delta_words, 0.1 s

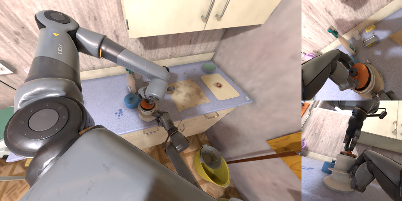R 27 587 307, -60 54 59, -6 -77 64, 0, tips 24 44 81, 24 50 125, 6 44 75, -13 40 67. L -19 489 358, 0 100 -1, 54 -1 -84, 45, tips 17 -16 123, 26 -78 125, 6 -77 124, -13 -40 67. Base. Head 30 54. Camera 646, 0 81 59, 100 0 0

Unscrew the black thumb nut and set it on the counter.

R right 1 down 6 tipaway 0t500500500i500495497m500499500r500499500 L right 1 away 1 cw 28 close 1t500500500i500500500m500500500r500500499 B500500500
